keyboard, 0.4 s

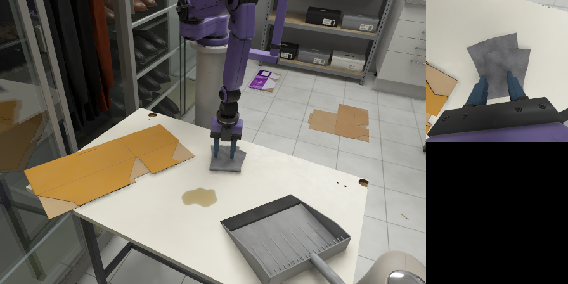R 70 648 853, -1 100 0, 100 1 -7, 42. Camera 677, 3 58 82, 100 -5 0

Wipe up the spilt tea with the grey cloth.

> d3 f1
